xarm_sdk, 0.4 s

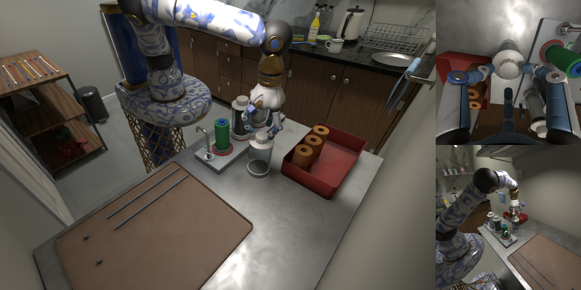R 559 -3 187, 0 1 -100, -93 36 0, 55, tips 0 -35 147, 31 17 147, -31 18 147. Base. Camera 818 -453 582, -53 52 -67, 73 69 -4
arm.set_servo_cartesian([558.6, -2.7, 187.3, 179.8, 0.3, -111.3])
arm.set_gripper_position(328)
arm.move_thumb(0.0, -35.5, 146.8)
arm.move_index(30.8, 17.4, 146.8)
arm.move_middle(-30.8, 17.7, 147.0)
base.move(0.0, 0.0, 0.0)

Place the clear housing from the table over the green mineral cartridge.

arm.set_servo_cartesian([559.0, -5.1, 158.1, 179.7, 0.3, -111.3])
arm.move_thumb(0.0, -35.1, 146.9)
arm.move_index(31.1, 17.5, 146.9)
arm.move_middle(-30.9, 17.7, 146.9)
base.move(0.1, 0.1, 0.0)
